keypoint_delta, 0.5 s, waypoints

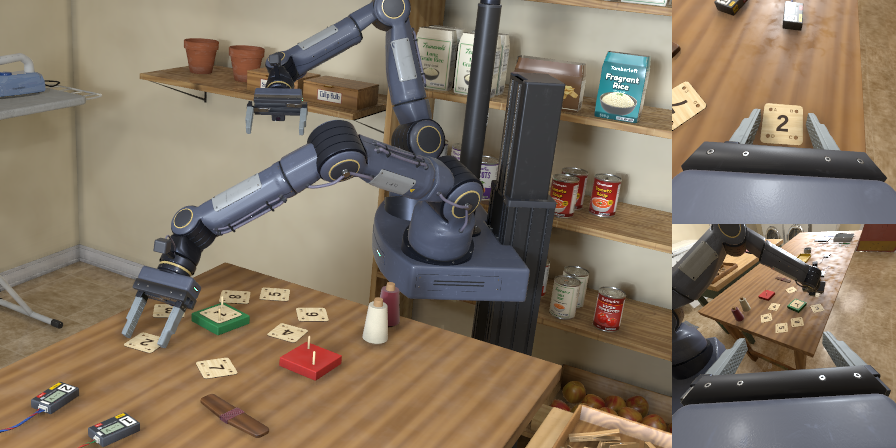R -109 451 1906, 1 46 -89, -100 5 2, 110. L -295 723 1376, -28 71 -65, -92 0 40, 66. Camera 738, 2 33 94, 100 -7 0

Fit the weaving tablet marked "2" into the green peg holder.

R500500499 L500502499506501499495501503
